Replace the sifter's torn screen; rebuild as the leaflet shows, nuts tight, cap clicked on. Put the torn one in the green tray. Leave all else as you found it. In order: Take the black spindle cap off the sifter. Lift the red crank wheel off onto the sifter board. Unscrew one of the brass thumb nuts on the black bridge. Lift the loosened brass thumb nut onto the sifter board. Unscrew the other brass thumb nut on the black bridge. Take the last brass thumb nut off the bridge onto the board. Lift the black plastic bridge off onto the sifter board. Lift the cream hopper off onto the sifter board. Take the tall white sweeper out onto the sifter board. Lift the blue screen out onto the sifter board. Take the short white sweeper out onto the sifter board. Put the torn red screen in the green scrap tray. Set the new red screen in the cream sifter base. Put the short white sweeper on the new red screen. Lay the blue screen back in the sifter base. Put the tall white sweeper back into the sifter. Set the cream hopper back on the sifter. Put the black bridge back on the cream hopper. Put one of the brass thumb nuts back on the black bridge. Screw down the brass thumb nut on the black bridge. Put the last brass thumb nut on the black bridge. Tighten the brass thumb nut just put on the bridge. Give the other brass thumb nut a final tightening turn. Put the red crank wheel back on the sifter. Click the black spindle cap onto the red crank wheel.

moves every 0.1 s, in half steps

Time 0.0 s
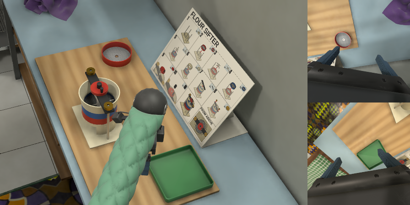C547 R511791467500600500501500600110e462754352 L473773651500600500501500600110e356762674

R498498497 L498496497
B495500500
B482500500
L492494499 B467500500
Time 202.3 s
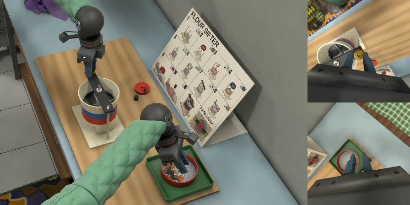C547 R543805469546588491481500402020e443742371 L466797557500600501539499592027e386743655

L498496497498612501500e510510497
L497496500498610501500
L497496500498612501500e509508496
L497496500498614501500
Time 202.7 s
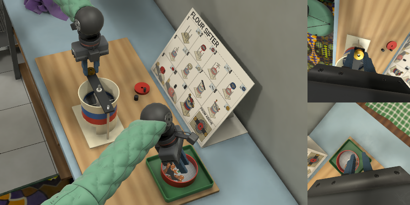C547 R543805469546588491481500402020e443742371 L465797557500600500595500533027e386744655

L497496500498610501500
L499496498498612501500e512512496
L499496498500612500500
L499496498500612500500e514506492
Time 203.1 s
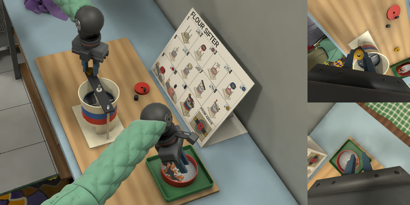C547 R542805469546588491481500402020e443741371 L465797557500600500587500451027e386747655

L499496498500610500500
L499496498500612500500
L497496500500612500500e512508493
L499496498500614500500
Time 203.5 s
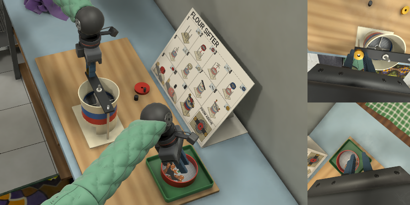C547 R543805469546588491481500402020e443742371 L465797557500600500523500403027e387748655

L499496498500612500500e514506492
L499496498500610500500
L499496498500604500500
L499496498500566500500
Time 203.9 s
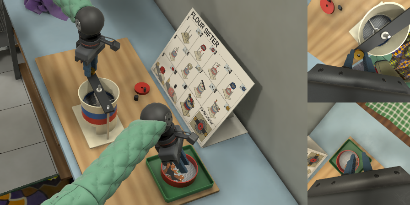C547 R543805469546588491481500402020e443742371 L465797557500600500445500416027e387750655

L499496498500526500500e508500497
hold
hold
L499496498500498500515
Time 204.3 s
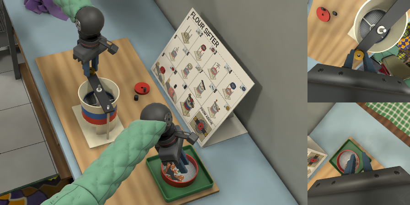C547 R542805469546588491481500402020e443741371 L465797557500600500436500423027e387750655

hold
hold
hold
L496492495500498500500
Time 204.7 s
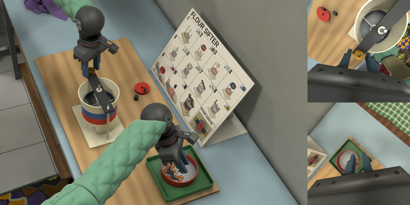C547 R543805469546588491481500402020e443741371 L466797557499600500437500423042e387750655

L501474494500490500500
L511456492500478500500
L540460477500452500500
L570480463500428500500e566476451
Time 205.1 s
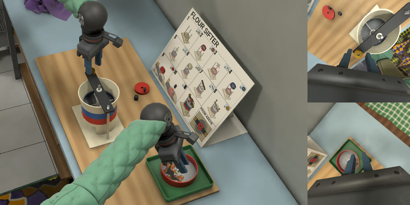C547 R542805469546588491481500402020e443741371 L470790555499600500453499412042e391747652

L585502456500418500500e574480442
L586516455502416499500e574492442
L585528456502414499500e576500438
L580534460502416499500e568504441
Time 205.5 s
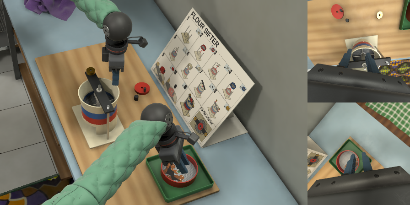C547 R543805469546588491481500402020e443741371 L489794546499600500513500401042e405744641

L578542461500414497500e569506436
L576548461500416497500e564514439
L576556461499414498500e565520436
L571560464500416500500e559522438
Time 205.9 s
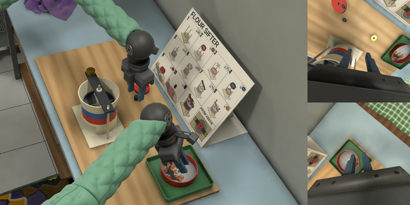C547 R542805469546588491481500402020e443741371 L504803539499600500564500423042e418745629

L563568468502416499500e558526437
L556572471500416497500e553530440
L545578476500418497500
L531576482502426499500
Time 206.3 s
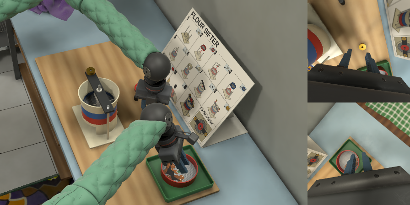C547 R543805469546588491481500402020e443741371 L519821532500600500599500484042e427749619

L517564490502440499500
L506548495500456497500
L499522498499478498500
Le512506483
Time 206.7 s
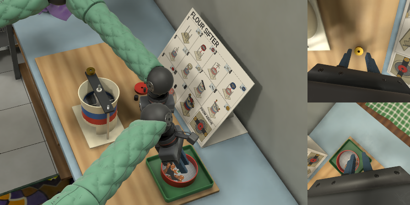C547 R543805469546588491481500402020e443741371 L522832531500600500599500517042e430754617

hold
hold
L499514498
L500528497
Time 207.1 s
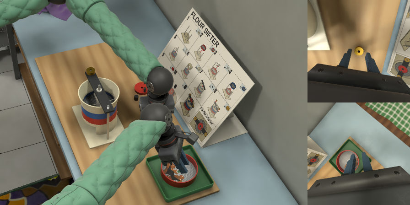C547 R542805469546588491481500402020e443741371 L522833531500600500599500517042e430754616

L499528498
L499516498
L499506498
hold
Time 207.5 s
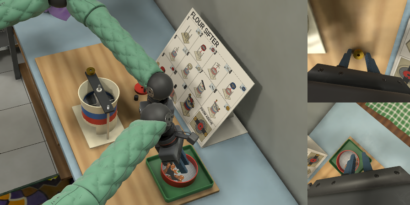C547 R543805469546588491481500402020e443741371 L522838531500600500599500517042e431756616

hold
L496496498500500500460
L497498500500500500460
L499498498502500499460
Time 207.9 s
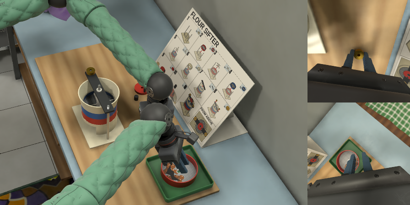C547 R543805469546588491481500402020e443741371 L522838531500600500599500517027e431756616

hold
L498496497500500500500
hold
hold
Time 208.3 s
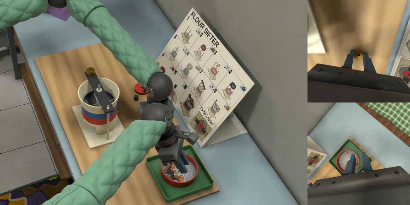C547 R543805469546588491481500402020e443741371 L522838531500600500599500517027e431756616

L497476500500484500500
L494452499500466500500
L488434497500440500500e504472489
L480430493500418500500e501466492
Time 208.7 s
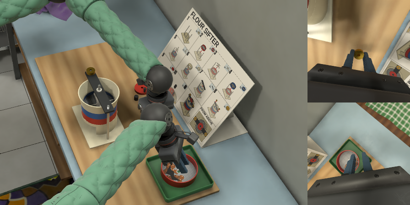C547 R543805469546588491481500402020e443741371 L521830531500600500591500541027e429752617

L473430490500408500500e500468493
L467430490500404500500e498468494
L462432486501404502500
L459434486501404502500
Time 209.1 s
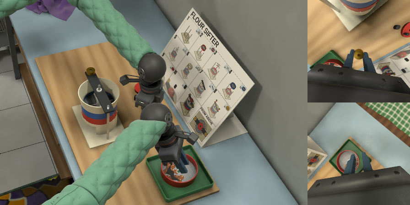C547 R542805469546588491481500402020e443741371 L514814528500600500535500594027e426743619

L456438485500404500500e495468496
L454436485500402500500e490462500
L451440484500404500500e492468499
L449446486500404500500e490468497
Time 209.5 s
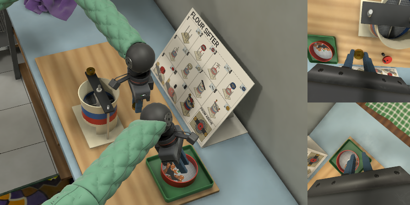C547 R542805469546588491481500402020e443741371 L504802525500600500464500593027e422734621

L448446484500402500500e489466498
L445446484498404501500e489464496
L444450482498406501500e489464496
L440454480500404500500e488466497
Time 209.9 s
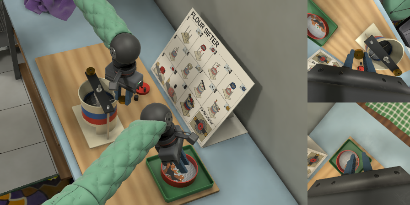C547 R543805469546588491481500402020e443741371 L492791522500600500411500546027e417724623

L438468481501408502500e491470494
L441484482501416502500e492474493
L460504487500434500500
L482520493500460500500
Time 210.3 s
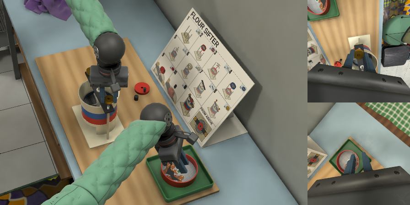C547 R542805469546588491481500402020e443741371 L483790519500600500400500493027e413718623

L493516498500480500500
hold
hold
hold
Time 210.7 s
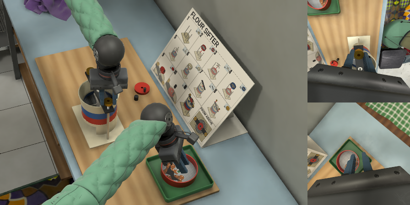C547 R543805469546588491481500402020e443741371 L482792519500600500401500488027e413718623

L498496497500500500500
hold
L499498498
L499500498
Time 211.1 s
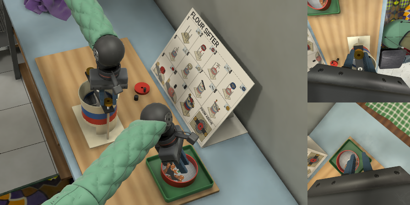C547 R543805469546588491481500402020e443741371 L482792519500600500401500488027e413718623

L497502500
L496504498
L498506497
L498508497
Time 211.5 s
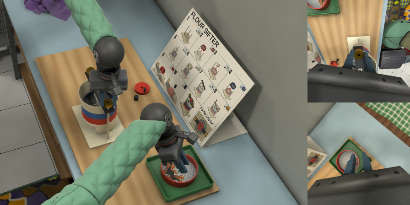C547 R542805469546588491481500402020e443741371 L482794519500600500401500488027e414719623

L499508498
L497508500
L497506500
hold
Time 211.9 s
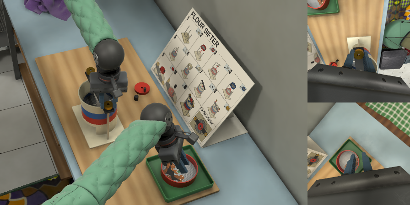C547 R543805469546588491481500402020e443741371 L482796519500600500401500488027e414720623

L496496498
hold
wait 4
L499496498500544500500
L499496498500590500500e518530497
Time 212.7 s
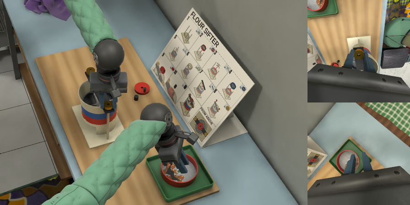C547 R543805469546588491481500402020e443741371 L482796519500600500400500501027e414721624

L499496498500606500500
L499496498500606500500e516528495
L499496498500606500500
L498496497500606500500
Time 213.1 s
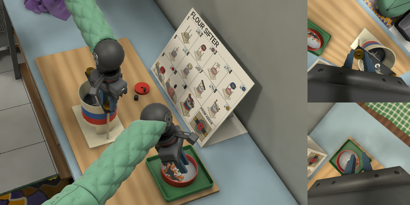C547 R543805469546588491481500402020e443741371 L483796519500600500430500572027e415726625

L498496497500610500500e516530495
L498496497500608500500
L498496497500608500500e515526494
L498496497500608500500
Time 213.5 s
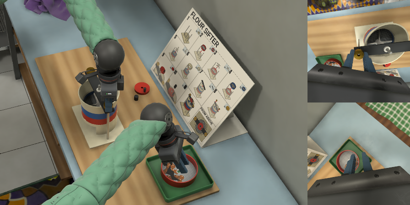C547 R543805469546588491481500402020e443741371 L483796518500600500504500600027e417731626

L498496497500608500500e514524495
L498496497500608500500
L498496497500608500500e516524491
L499496498500608500500
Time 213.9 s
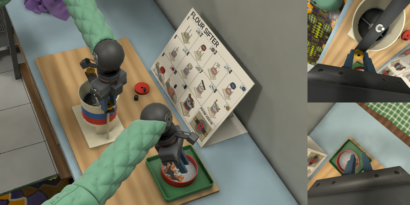C547 R543805469546588491481500402020e443741371 L483796518500600500567500574027e418735627

L499496498500608500500e514524492
L497496500500610500500
L499496498500608500500e512522493
L499496498500608500500
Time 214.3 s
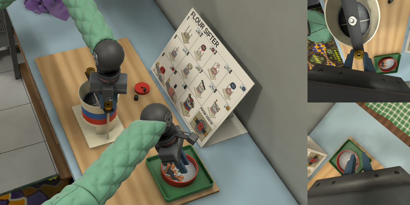C547 R543805469546588491481500402020e443741371 L482796518500600500600500491027e418739627

L499496498500606500500e512522493
L499496498500608500500
L499496498500608500500e509518496
L499496498500606500500
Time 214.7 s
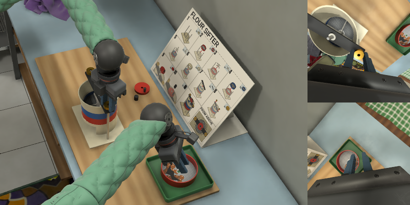C547 R543805469546588491481500402020e443741371 L482796518500600500563500422027e419743628

L499498498500608500500e511522494
L499498498500608500500
L499498498500608500500e511518492
L499498498500608500500
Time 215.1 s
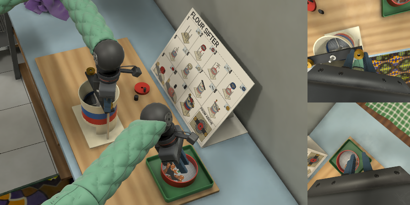C547 R543805469546588491481500402020e443741371 L482796518500600500487500401027e420746628

L499498498500606500500e510518493
L499498498500602500500
L499498498500564500500
hold
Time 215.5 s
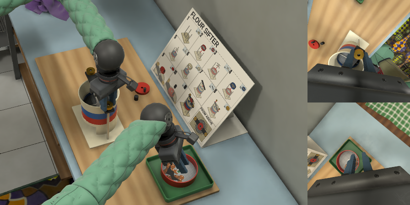C547 R543805469546588491481500402020e443742371 L482796519500600500429500430027e420749628

hold
L498496497500500500500
hold
L498498497500500500511
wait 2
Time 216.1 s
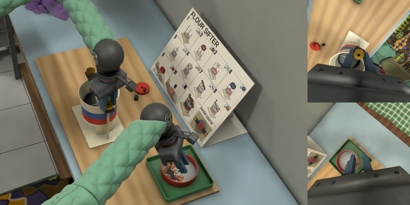C547 R543805469546588491481500402020e443741371 L482796519500600500427500431038e420749628

hold
L499496498500492500500
L499496498500454500500e505496494
L498496497500412500500
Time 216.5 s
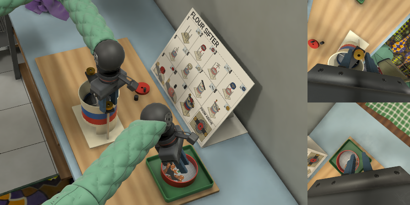C547 R543805469546588491481500402020e443741371 L482796519500600500437500422038e420748628

L498496497500390500500e506490491
L498498497500388500500
L499496498502390499500e506490491
L499496498502388499500
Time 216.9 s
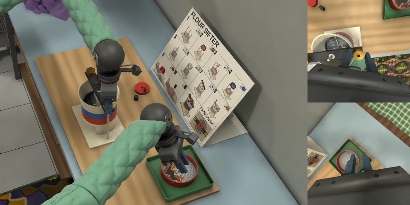C547 R542805469546588491481500402020e443741371 L482796518500600500506500400038e419745628

L498494497500390500500e506490491
L496498498500388500500
L497498500500386500500e506492491
L499496498500388500500
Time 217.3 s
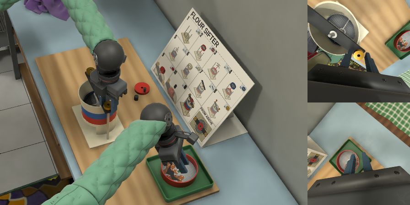C547 R543805469546588491481500402020e443741371 L482796518500600500584500446038e419742628

L498494497500390500500e506486488
L498498497500390500500
L499496498500386500500e506488488
L497496500500386500500
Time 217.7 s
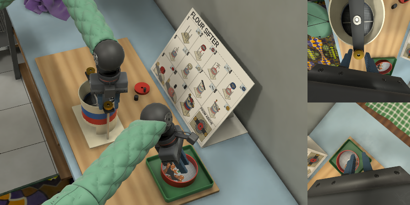C547 R543805469546588491481500402020e443741371 L483796518500600500599500515038e418738627

L496496498500388500500e506486488
L496498498500388500500
L499496498500390500500e506488488
L499498498500388500500
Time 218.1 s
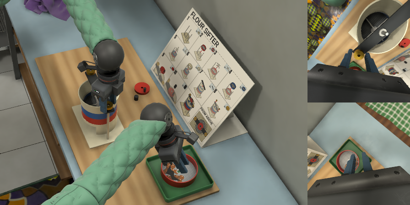C547 R542805469546588491481500402020e443741371 L482796518500600500546500589038e417734627

L499496498500388500500e504486489
L496496498500386500500
L496496498500386500500e506484485
L498496497500386500500
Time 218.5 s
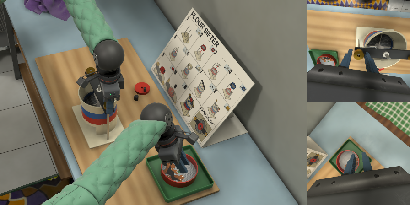C547 R543805469546588491481500402020e443741371 L482796518500600500475500597038e416729626

L499496498500388500500e505482484
L499496498500388500500
L498496497500388500500e505482484
L496496498500396500500
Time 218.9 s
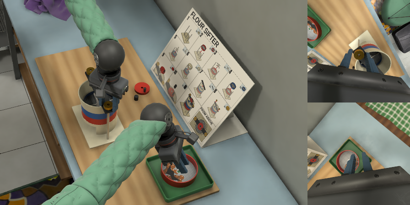C547 R543805469546588491481500402020e443742371 L483796518500600500407500536038e415724624

L497496500502434499500
L497498500500476500500
hold
L499496498500500500462
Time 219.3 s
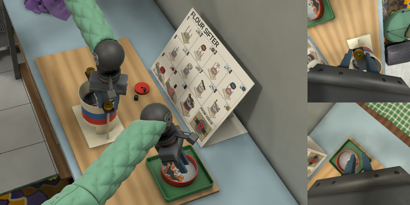C547 R543805469546588491481500402020e443742371 L482796519500600500400500508038e415723624

L498496497
hold
hold
L498496497500508500500
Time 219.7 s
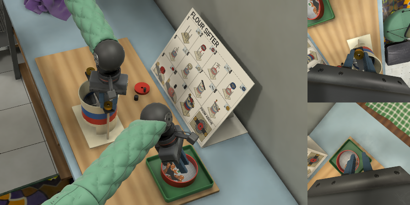C547 R543805469546588491481500402020e443742371 L482796519500600500400500507027e415723624

L498496497500548500500e512514493
L498496497500588500500
L498496497500606500500e516530498
L498496497500614500500
